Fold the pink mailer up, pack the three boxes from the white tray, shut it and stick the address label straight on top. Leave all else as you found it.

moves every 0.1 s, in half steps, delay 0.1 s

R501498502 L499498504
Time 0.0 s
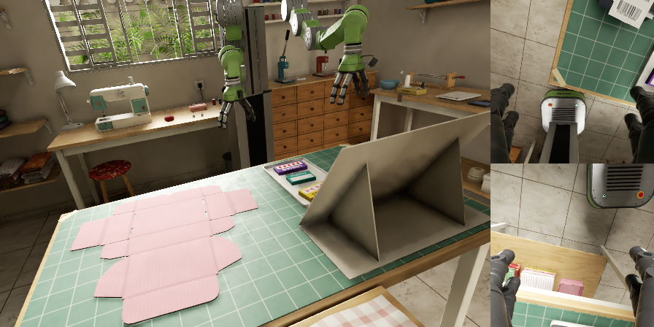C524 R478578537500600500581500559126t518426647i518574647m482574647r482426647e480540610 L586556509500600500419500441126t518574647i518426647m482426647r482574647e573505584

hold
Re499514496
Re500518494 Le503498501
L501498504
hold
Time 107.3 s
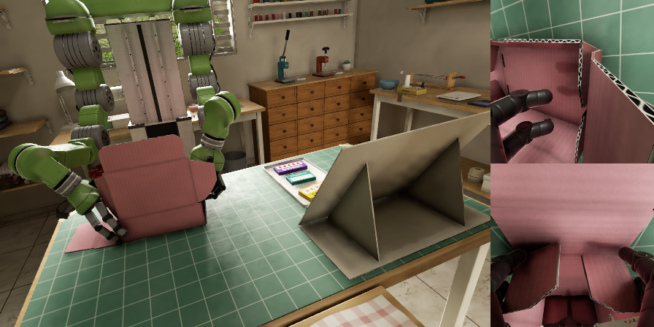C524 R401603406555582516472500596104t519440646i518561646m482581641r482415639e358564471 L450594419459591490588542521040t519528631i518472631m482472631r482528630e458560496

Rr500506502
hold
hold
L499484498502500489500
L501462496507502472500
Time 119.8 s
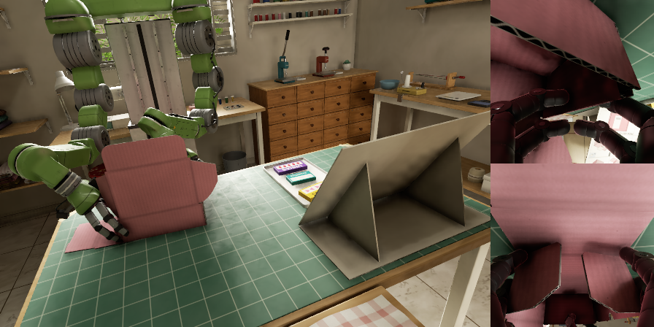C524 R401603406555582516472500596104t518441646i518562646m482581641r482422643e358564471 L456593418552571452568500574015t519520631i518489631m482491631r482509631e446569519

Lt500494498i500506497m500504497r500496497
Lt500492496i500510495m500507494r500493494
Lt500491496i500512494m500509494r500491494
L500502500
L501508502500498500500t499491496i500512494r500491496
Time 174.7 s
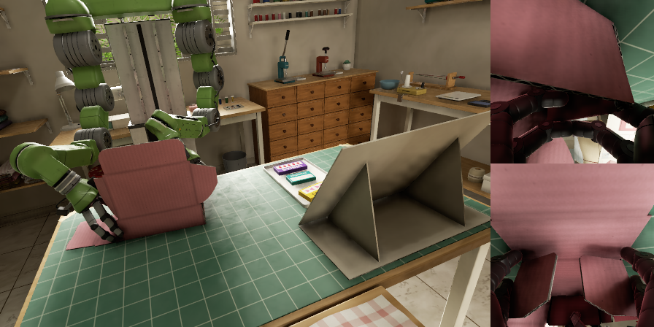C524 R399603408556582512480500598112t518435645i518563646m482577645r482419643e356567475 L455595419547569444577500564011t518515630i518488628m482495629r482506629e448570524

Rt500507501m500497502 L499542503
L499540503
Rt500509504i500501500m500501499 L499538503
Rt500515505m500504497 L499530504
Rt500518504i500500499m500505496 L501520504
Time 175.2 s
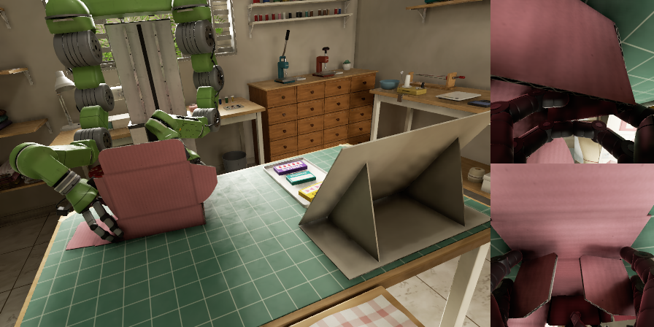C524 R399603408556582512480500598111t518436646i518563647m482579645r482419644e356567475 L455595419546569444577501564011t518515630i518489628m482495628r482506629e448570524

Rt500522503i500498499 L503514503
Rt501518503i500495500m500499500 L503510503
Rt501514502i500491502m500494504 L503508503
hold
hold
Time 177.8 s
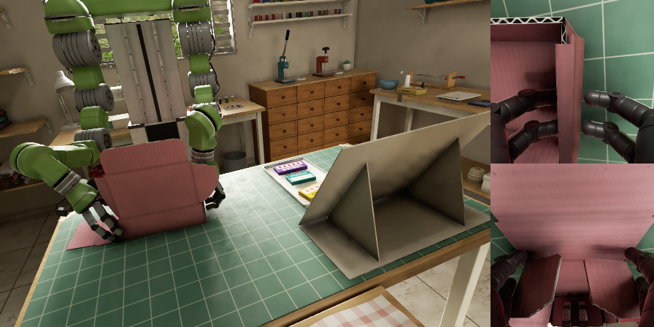C524 R399603407556582511479501598111t518440647i518567645m482584642r482422645e356568476 L453606419482598496596519521024t518519631i518479631m482480631r482519630e454559497

Rt501497498i500491503 L501500502500500500500
Rt501496497
Ri500492503 L501498502t500498500i500501500r500498501
Rt502500498 L498494507501496497500t500495500r500495500
Rt502504499i500492503 L498490511501494496500
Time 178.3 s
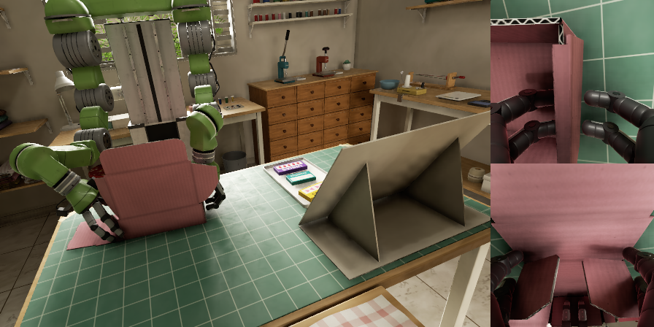C524 R399603408556582512479500598112t518437645i518565646m482583643r482422645e356567475 L453606420481598496596519521023t518519631i518480631m482480631r482519630e454559497

L499488509501494496500t500496500m500500499r500495500
L499488504501498496500t500502500m500500499r500495500
L501492502t500500498i500504498m500504498r500497498
Lt500497497i500508496m500509497r500494496
Lt500494496i500512494m500512495r500491493
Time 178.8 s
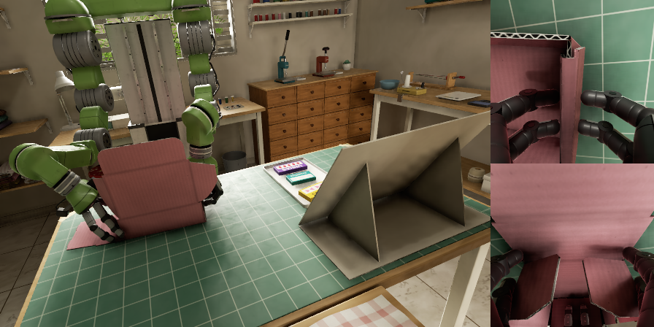C524 R399603408556582513479499598112t520438643i518565646m482583642r482422645e357567475 L452603421485599496596516524019t518516631i518480631m482480630r482514631e453559498

Li500509496r500491495
Rt498502504i500496500 Lt500496499i500506498r500491496
Rt497505506i500494501 Lm500504499
Rt496503506i500492501 L498498501501500497500
Rt498508505i500489501 L498500501t500497499r500492496
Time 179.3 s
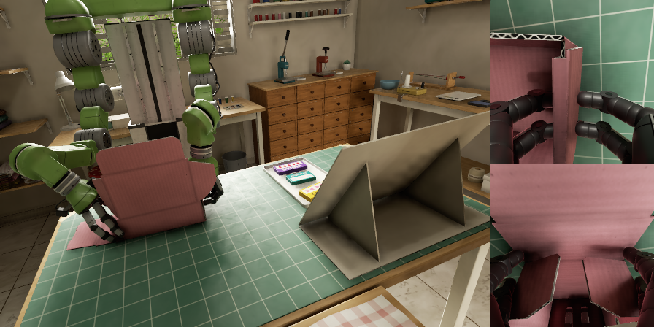C524 R399603408556582512479500598111t519438645i518565646m482583642r482422645e356567475 L453603421485599496596516524007t518511628i518488628m482488628r482511629e453559498

Rt500510502i500487502 L497504499501500497500
Rt504503500 L497506499501500496500
L497506499501500496500
L496506499501500496500
hold
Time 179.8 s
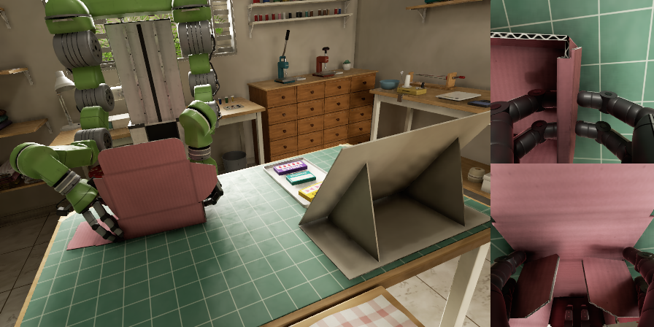C524 R399603408556582511480501598111t516438648i518565645m482583642r482422645e356568476 L453604421488599497596512524006t518511628i518489628m482488628r482511629e452559498

Li500503499r500492495
Lt500497498
hold
L496500501
L498502501499500498500
L501502502501500497500
L501504502501500496500
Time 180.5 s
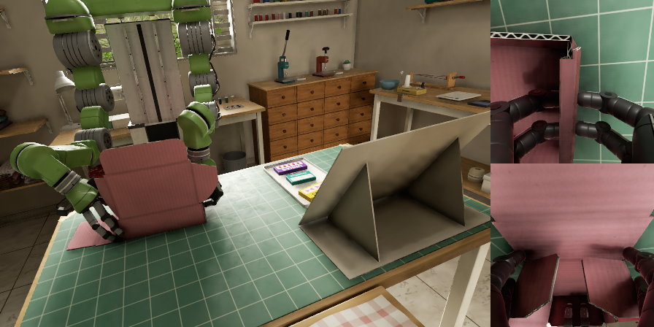C524 R399603408556582511479501598111t517438648i518565645m482582643r482421645e356568476 L453605421491600497596510524006t518511628i518489628m482488628r482510629e452559498

Rt502495497i500496502 L500506500501500496500
Rt503490494i500494503 L500508500502500495500r500492496
Rt504490495 L500510500
Rt503492495i500494503 L500510500501502497500
Rt501502499i500493503
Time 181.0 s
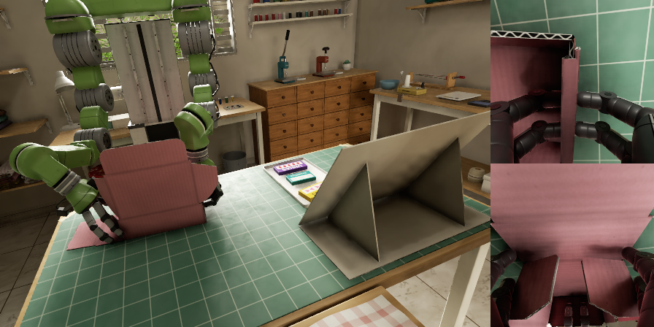C524 R399603408556582512479499598119t521429643i518564646m482582643r482421644e356567475 L453605421494600498597506525005t518510627i518489628m482488627r482510628e451559497

Rt498510503i500492503
hold
Rt497515505i500498499m500495502r500503501
Rt497521505m500493503
Rt497523504i500499499r500504502
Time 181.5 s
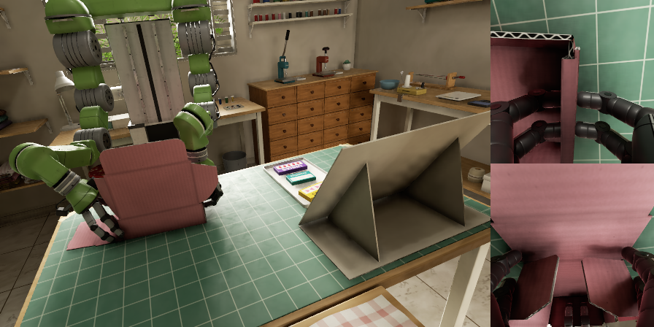C524 R399603408556582512479499598111t518437645i518565646m482582643r482422645e357567475 L453605421495600498597505524005t518510627i518489628m482488627r482510628e451559497

Rt499522503i500495500r500505502 Lt500498500
Rt501519503i500491502r500505503
Rt502515502i500487503
Lr500493497
hold
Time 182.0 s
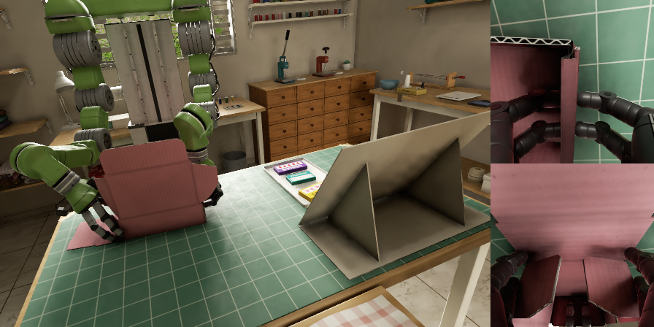C524 R399603407556582510480501598110t517440648i518567645m482582643r482425647e356568476 L453605421495600498597505524005t518510628i518489628m482488627r482510628e451559497

hold
Rt502496498i500494503r500499499
Rt503494496i500491503r500495497
Rt504491495r500495497
Rt503493495i500490503r500496497 Lt500498499
Rt501499498i500490503r500501500
Rt499507501i500490503r500503502 L499510503501500497500
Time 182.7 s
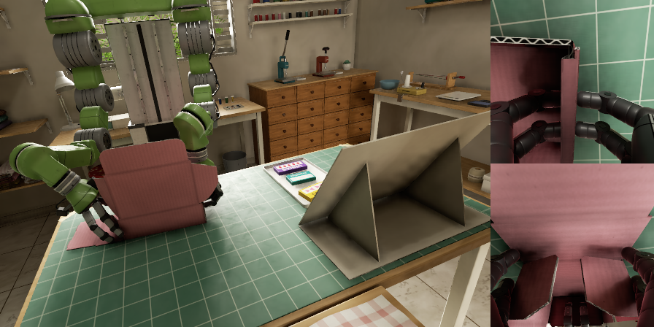C524 R399603408556582512479500598114t520434644i518564646m482579644r482420644e356567475 L453605421495600498597505524005t518510628i518489628m482488628r482510628e451559497

L499510503504500492500
L499512503503500490500
L499512503503500490500
Rt498506505i500498500r500505502 L499514503504500492500
Rt497509506i500497500 L501514502506500492500
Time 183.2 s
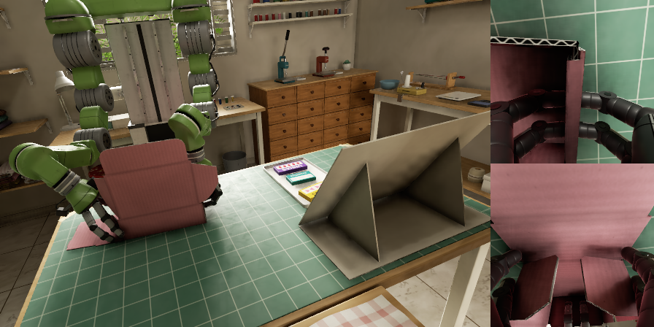C524 R399603408556582513479499598112t519436643i518564647m482579644r482421645e356567475 L454606421501600499597499524005t518510627i518489628m482488627r482510628e450558497

Rt497509506i500496500r500506502 L501514502505500490500
Rt498514504i500494500r500506502 L499514503503500490500r500494498
Rt501513502i500492501r500506502 L499516503503500490500
Rt503505500i500489502 L499516503504500492500
L501514502506500492500
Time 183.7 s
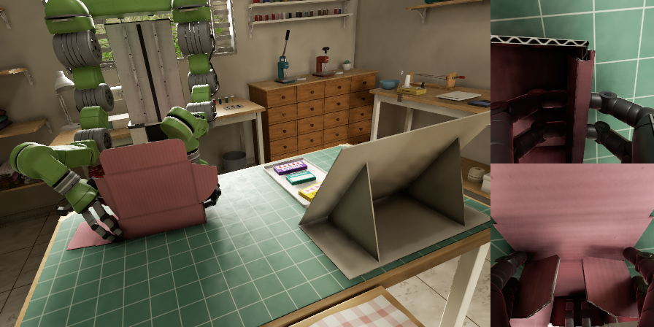C524 R398603408556582510480501598110t516439649i518566645m482580643r482424646e356568476 L454607421509600501597491524006t518510627i518488628m482488628r482509627e449558496

L501512502505500490500
hold
Rt502498498i500496502r500500501
Rt503494496i500494503
Rt504492495i500495503
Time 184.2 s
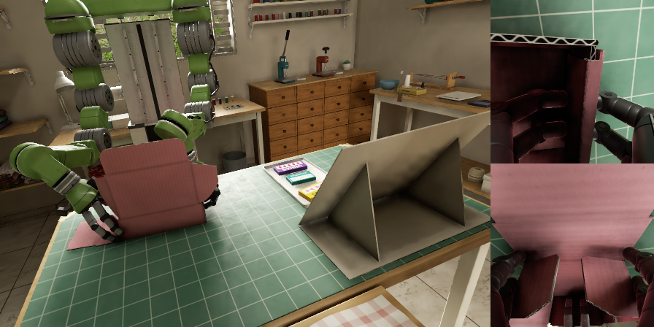C524 R399603408556582511480501598111t517438648i518565645m482580644r482424645e356568476 L454607421515599503596485524006t518511627i518488628m482488628r482510628e448557495

Rt504495496i500495503r500504502 L501510504501500502500i500503499m500503499r500495499
Rt502502499i500493503r500504501 L501504504499500515500t500499500i500501500m500501500r500498500
Rt499511502i500492503r500502500 L499496503496500525500t500501500i500499500m500499500r500501500
L499494503497500520500t500502500
Rt496512506i500496500r500501500 L499492503494500508500t500502500i500498500m500498500r500502500
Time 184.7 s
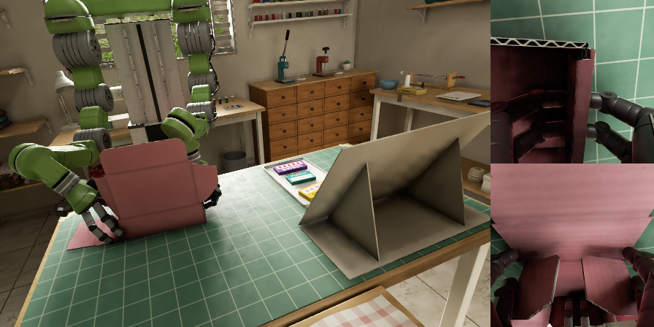C524 R399603408556582513479499598116t521432642i518565647m482579644r482423646e356567475 L454607421508600502597492524006t518511628i518488628m482487628r482510628e450558496

Rt495512506i500498500 L498482501480498497500t500503500i500498500m500498500r500502500
Rt494512505i500498499r500502501 L496468501464496489500t500503500i500496500m500496500r500503500
Rt497514504i500496500r500503502 L498464501455494486500t500503500i500497499m500497499r500503499e492524577
Rt501513502i500494501r500501501 L500468500452494485500t500502500i500498499
Rt505505500i500490502 L501472502452492485500i500499499
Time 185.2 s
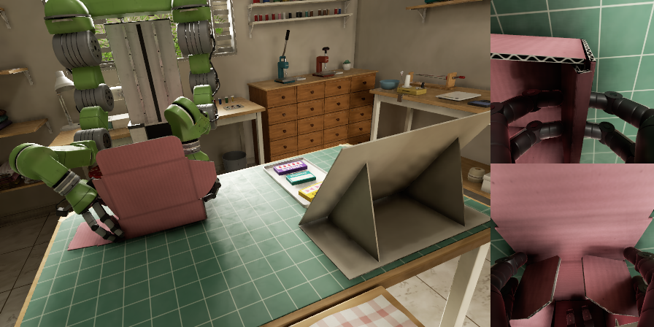C524 R399603407556582512480500598110t514440648i518566645m482580644r482425646e356567475 L453601421508597479596498527017t518516628i518483629m482483628r482515629e449562508

L501474502454488485500i500500499m500502500
L501480504462476484500t500500499i500501499
Rt502499499i500496502r500499500 L501488504471464485500t500499499r500499500
Rt503497498i500494503r500500499 L501496504476456487500i500502499
Rt505495497i500493504r500499499e499512503 L503498503481454488500t500497499i500502500e499502503
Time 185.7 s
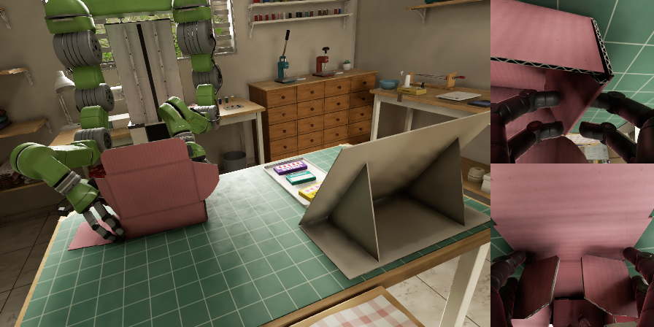C524 R399603408556582512479500598111t517438647i518565645m482579644r482423646e356567475 L454594420529581449589497545021t518518628i518481628m482484628r482515628e449568524

Rt505494496i500492503r500498498 L504498505483454489500t500497498i500503500
Rt504497497i500490503r500500499 L506498506486456490500t500496498
Rt502502499i500488502r500501500 L503498503489472493500
L501500502497488497500t500496497i500503500
hold
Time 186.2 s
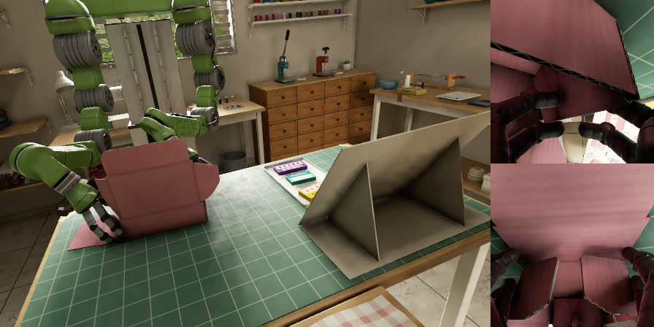C524 R399603408556582513479499598115t522433643i518564647m482579644r482423644e357568475 L456593421554570453567499575020t518518629i518482627m482484628r482515628e447568521

Lt500495496
Rt495509505i500497500r500507502 Lt500494496
Rt493513505i500496500 Li500504500
Rt492514505i500494500r500508502 Lt500494495
Rt494518504i500491502r500511504 Lt500494495
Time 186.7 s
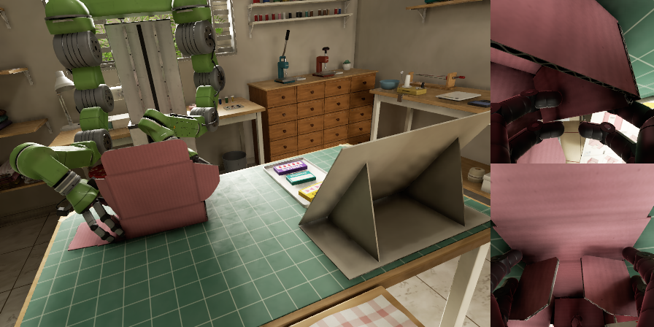C524 R399603408556582512479500598111t517438646i518565646m482579644r482425645e357568475 L456593421555570453566499575020t518518629i518482628m482484628r482515628e447568521

Rt499519502i500488503r500513504 Lt500493495i500504501
Rt504513502i500489503
Rt508506500r500512504 Lt501492495
Lt501492494
Rt506495497i500493502r500501500
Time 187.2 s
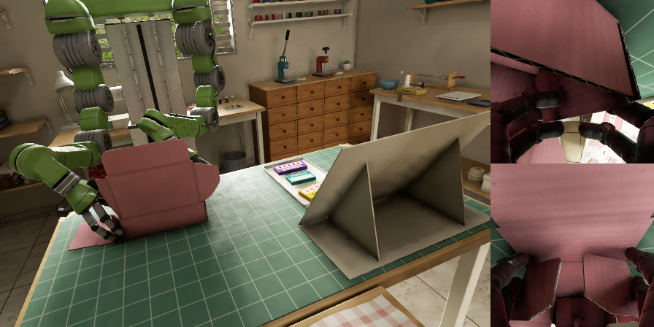C524 R399603407556582511480500598110t515441648i518567645m482580644r482429646e356569475 L456593421554570453566499575019t518518629i518483628m482484628r482515628e447568521

Rt506495496i500489503
Rt506494496i500489503r500504501 Lt500491493i500504500
Rt505498497i500489503r500507502
Rt502505500i500489503r500511504
Rt499513503i500488503r500510503 Lt499490493
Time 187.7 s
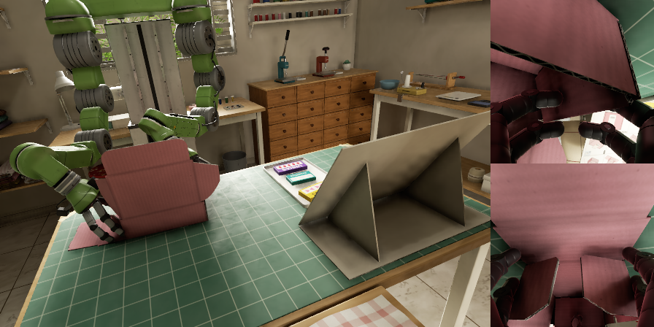C524 R399603408556582512479500598114t521435643i518565646m482579644r482426645e356568475 L456593422554570453566499575019t520518628i518483628m482484628r482515628e447568521

Rt496520504m500494503
Rt493518504i500486502m500492504 Lt498499500i500501502m500499502r500501502
Rt493517504i500485503 Li500503501m500502501r500498501
Rt493517504i500485503m500490505r500508502 Lt499500500
Rt497517504m500488505r500509502 Li500501501m500501500r500499500
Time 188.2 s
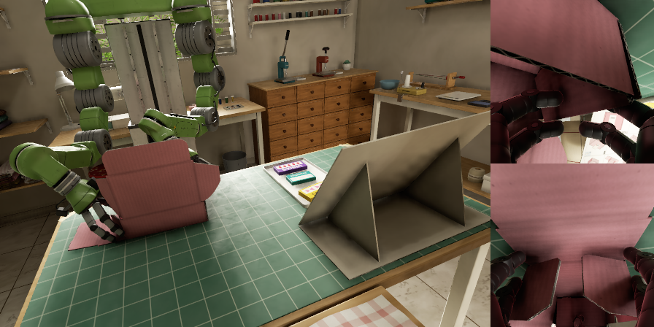C524 R399603407556582512481500598111t516439646i518566646m482579645r482429646e356568475 L456593421554570453566499575020t518519630i518483628m482484629r482515629e447568521

Rt503516503m500486505 Lt500499500i500499501m500499501r500501501
Lt500499500i499498501m500498501r500502501
Li499498502m500497501r500502501
Rt505498498i500497501m500498501 Lt500500499i499498502r500502501
Rt508493496i500494501m500497501
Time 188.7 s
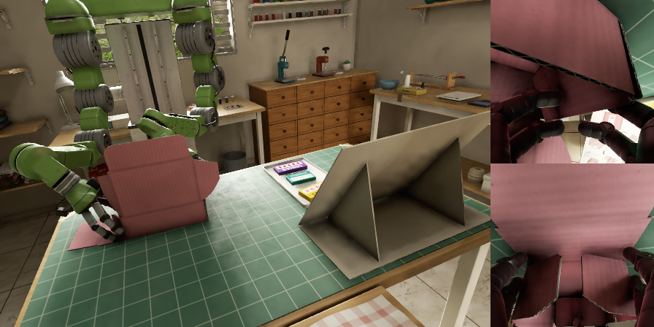C524 R399603408556582512480500598110t514440648i518566646m482578645r482431646e356568475 L456593421555570454566499575022t518521630i518483629m482484630r482515630e447568521

Rt508490495i500491502m500495502
Rt507491494i500489502m500493503 Lt500499500r500501500
Rt505496496i500487502m500491503
Rt501504500i500486503m500491503 Lt500499500m500499501r500501500
Rt496516504m500491503 L503502501t500498499i499501499m500501500r500499499
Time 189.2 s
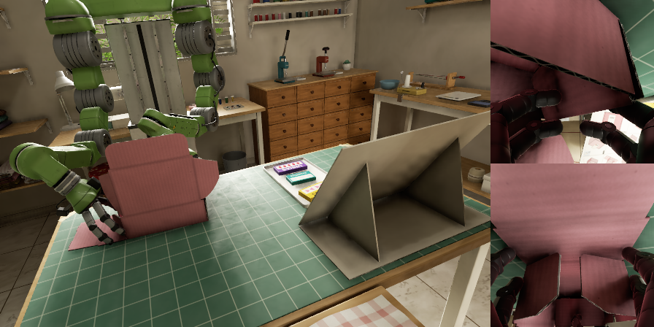C524 R399603408556582512480499598119t523430641i518564646m482577645r482431646e356568475 L456593421555570454566499575024t518522631i518481630m482483630r482517630e447568521

L505504509t500494497i499506497m500506498r500494497
L507508514500498500500t500491495i499512494m500511494r500489494
Rt497505504i500498501m500500501r500507502 L506510511t500489494i499516491m500514492r500486492
Rt497510505i500496501r500507502 L504508505500498500500t500493497i499514493r500490495
Rt497511506i500494502m500498502r500507502 Lt500492498i499513495m500508498r500492498
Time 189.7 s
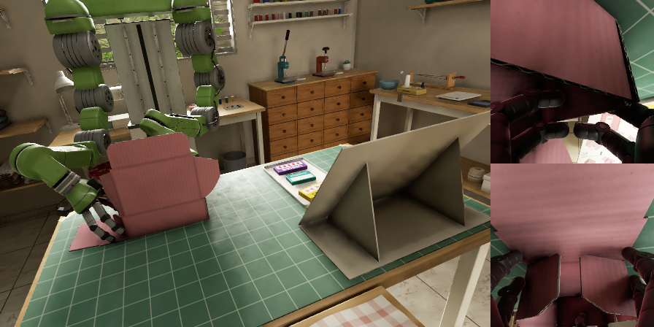C524 R399603408556582512480499598112t519436644i518564646m482577645r482433647e356568475 L457594423555570454565499576016t518516628i518484628m482490627r482509626e447568523

Rt499514504i500492502m500494503r500507501 L501504502i499513496
Rt502514502i500489502m500492503 Lt501491497i499513496m500508498r500493498
Rt505506500i500487502m500494502 L503508501t501489495i499514494m500509495r500491496
L502514499i498514494m500509495
L500520500i498514494
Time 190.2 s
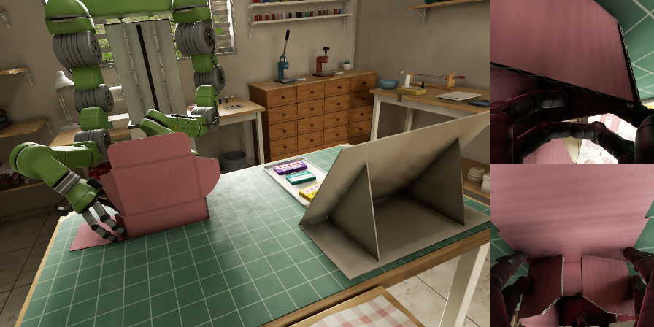C524 R399603408556582511480500598110t517439648i518565646m482579645r482437648e356569475 L457595423555570454565499576011t519515629i518488628m482494627r482505626e447568523

Rt501499498i500496501m500497501 L497526499i498514495
Rt501496497i500495501m500496501 L496532499
Rt501495496i500494502m500496501 L496534499
Rt502498497i500493502m500495501 L496538499
Rt501503499i500493503m500495502 L496540499
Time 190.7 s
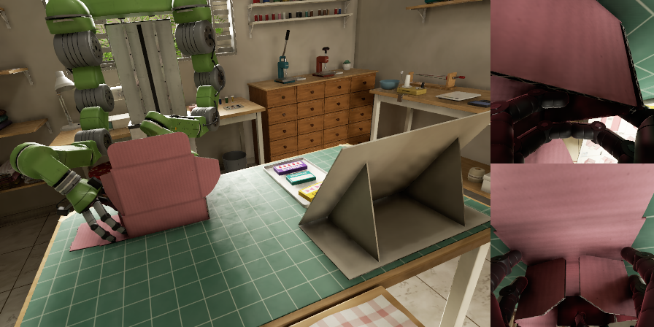C524 R399603408556582512480500598113t519434645i518563646m482576645r482435647e356568475 L456595423555569453565500576011t519516629i518489627m482494627r482505626e447569523

Rt500511502i500493503m500496502 L496542501
hold
Rt498507504i500500499m500501500
Rt497511505i500499499
Rt497512505m500500501
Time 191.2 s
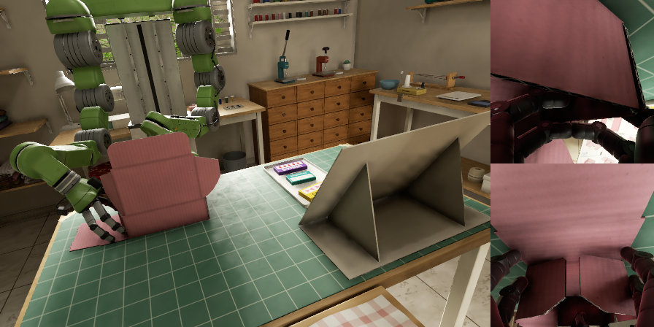C524 R399603408556582512480500598112t519435645i518563647m482577645r482436647e357568475 L456595423555569452565501576011t519516630i518489627m482495626r482506626e447569523

Rt498515505i500497500m500498502 L496538501
Rt500517503i500495501m500496502 L496528501506500500500t499489495i500511496m500507497r500492497
Rt502511501i500493502m500493502 L499514503506504500500m500506497
L501504502506512498500i500510497r500493498
Rt502499498i500497502m500497501 L500498500503522497500t500490495m500505497
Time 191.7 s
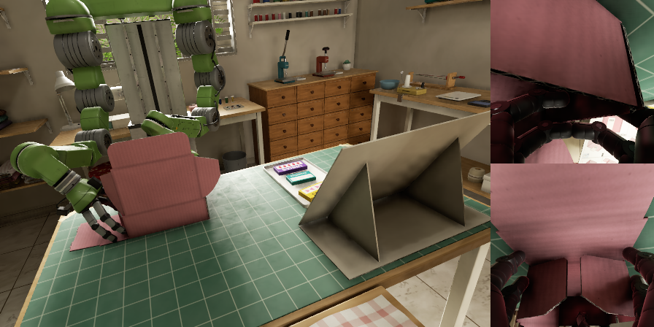C524 R399603408556582510481501598111t516439649i518565645m482579645r482437647e356569476 L456595423553570452567500574010t518516630i518489627m482495627r482506626e448569523

Rt503496497i500494503m500495502 L499496498501528497500
Rt504493496i500492504m500493503 L499496498500530500500t501492496i500511495
Rt505494496i500491503m500491503 L497498499500530500500r500494497
Rt503499498i500489503m500490504 L497502499499528498500t500494496i500511494
Rt501506500i500488502m500490504 L497506499499518498500
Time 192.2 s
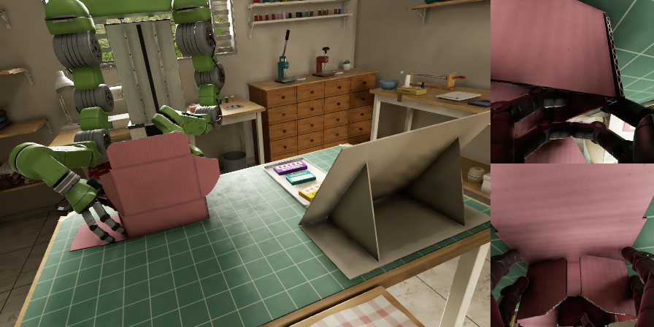C524 R399603408556582512480500598114t520434645i518564647m482577645r482437647e356568475 L456594423542570443581499558008t519513630i518489629m482494627r482505627e450569531

Rt498514503i500489501m500490504 L497510499500510500500t500492497i500514492m500507497r500491497
L499516498
Rt496507505i500499500m500501500 L500522500
Rt495511505i500498500 L500526500
Rt494513505 L500530500t500492496i500511494
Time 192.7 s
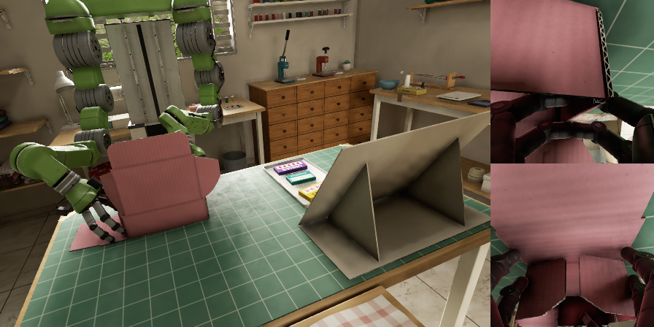C524 R398603408556582512480500598112t519435645i518563646m482576646r482436647e356568475 L455595422535569437588499548006t519512630i518490629m482494627r482506627e451569534

Rt496516504i500496501m500498500 L500534500
Rt500515502i500494501 L500536500
Rt504508501i500493503m500497501 L500536500506498500500
hold
Rt504499498i500498501m500498501
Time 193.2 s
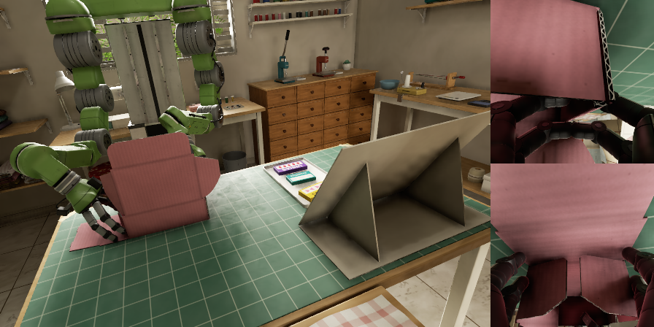C524 R399603408556582511480500598110t515438648i518564646m482578645r482437647e356568475 L455595422535568436588500548006t519512630i518490629m482494627r482506626e451569534

Rt505496496i500496501m500497502
Rt506492495i500495501m500495503
Rt505494496i500494501m500494503 Lt500494497i500508496m500506498r500493498
Rt503501498 L500526500t500498499i500503499m500502499r500497499
Rt499509502m500494502 L501516502t500501500i500499500m500499500r500500501
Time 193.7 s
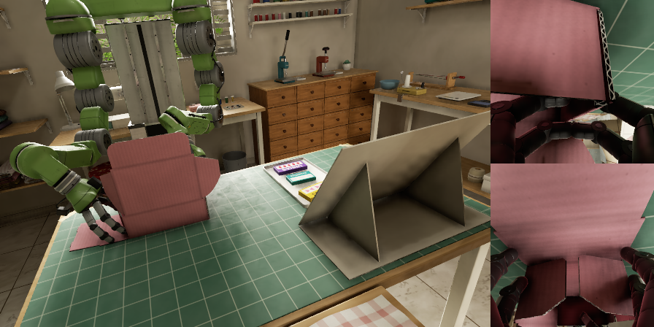C524 R399603408556582512480500598115t522431643i518563646m482576646r482435647e356568475 L455595422535569436588500548006t519513630i518490629m482494627r482506626e451569534

Rt496518504i500494502m500497501 L503508501t500501500r500501500
Rt496506504i500499500m500500499 L503500501t500502500i500498500m500498501r500502501
Rt495510505i500497501m500499500 L502496499t500502500i500498500m500497501r500503501
Rt495512505i500495502m500496501 L500496500t500504501i500496500m500495501r500503501
Rt497514504i500492503m500494502 Lt500504500r500503500
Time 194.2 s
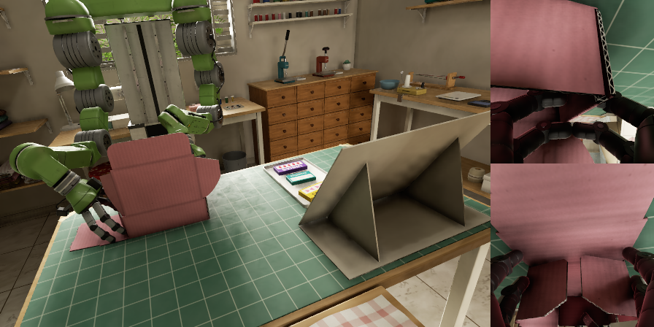C524 R399603408556582511481500598112t518437646i518565646m482578644r482438647e356569475 L455594422535570438588499548012t519516630i518487629m482493627r482508627e451569534

Rt500514502i500491503m500491503
Rt504507501i500489503m500489505 Lt500501499
Rt507501499i500487503m500490505 Lt500498500
L503500501t500498500
Rt503499498i500496500m500498501
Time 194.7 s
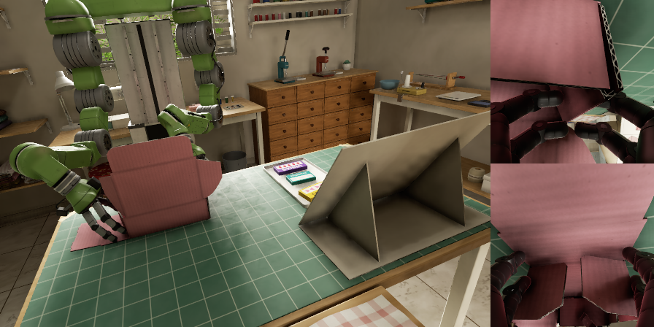C524 R399603408556582512480500598111t517438648i518565646m482578645r482439648e356568475 L455594422535570438588498548019t519519630i518484629m482489627r482511627e451569533

Rt501499498i500496500m500497501 Li500502499
Rt501499498
Rt501501499i500494501 Li500503499
Rt500505500i500492502m500501499 Li500503499
Rt500509501i500491502m500503498
